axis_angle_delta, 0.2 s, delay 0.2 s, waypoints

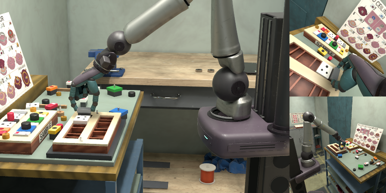R 530 -29 86, 0 1 -100, 98 -21 0, 24, tips 15 20 124, 14 73 125, 6 45 63, -10 43 56, -22 42 51. Base. Camera 509 1387 547, -12 -95 -29, -99 12 0

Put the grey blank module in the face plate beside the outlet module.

position: 0.0 0.0 -0.6; rotation: -0.90 -0.31 0.31 0.5; gripper: 1.0; thumb: 0.1 1.7 -0.4; index: 0.3 -1.8 -0.4; middle: 0.0 0.0 0.0; ring: 0.0 0.0 0.0; little: 0.1 -0.1 0.1
base: 0.0 0.0 0.0
